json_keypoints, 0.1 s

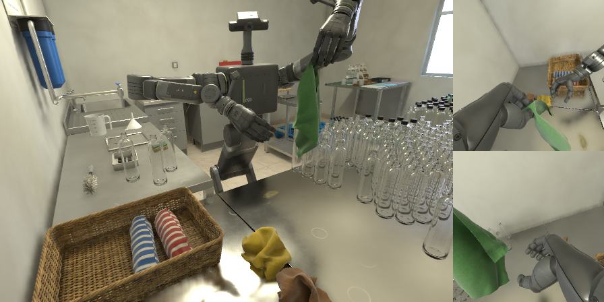R 461 -187 362, 19 81 -56, 97 -25 -4, 46, tips 15 17 125, 21 78 126, 4 78 126, -13 78 122, -27 81 110. L 505 -41 568, -21 -15 -97, -60 80 0, 0, tips 15 -49 121, 22 -57 126, 4 -52 125, -13 -48 122, -28 -50 110. Base. Camera 1114 -633 604, -85 37 -38, 42 91 -4
{"right": {"points": [438.2, -284.1, 428.8, 428.5, -178.6, 363.5, 492.6, -195.2, 360.6], "thumb": [15.1, 16.6, 124.7], "index": [21.3, 77.7, 125.5], "middle": [3.9, 78.1, 125.6], "ring": [-12.7, 78.4, 121.9], "little": [-27.3, 80.5, 109.6]}, "left": {"points": [530.2, -22.6, 683.8, 499.2, -32.5, 567.8, 511.2, -48.6, 567.7], "thumb": [15.1, -48.9, 121.2], "index": [21.7, -56.8, 126.2], "middle": [3.9, -51.5, 124.8], "ring": [-12.5, -47.8, 121.8], "little": [-27.9, -49.8, 109.5]}, "base": [0.0, 0.0, 0.000]}

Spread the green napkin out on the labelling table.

{"right": {"points": [438.9, -282.5, 428.6, 428.0, -177.0, 363.4, 492.5, -193.1, 360.4], "thumb": [15.3, 16.8, 124.8], "index": [21.3, 77.8, 125.5], "middle": [3.9, 78.2, 125.6], "ring": [-12.7, 78.6, 121.9], "little": [-27.3, 80.7, 109.5]}, "left": {"points": [529.9, -21.4, 684.6, 498.9, -31.3, 568.7, 510.9, -47.3, 568.5], "thumb": [18.6, -69.3, 110.2], "index": [19.6, -38.4, 118.6], "middle": [4.6, -44.8, 121.3], "ring": [-12.5, -47.7, 121.8], "little": [-27.8, -49.8, 109.5]}, "base": [0.3, 0.0, -0.001]}
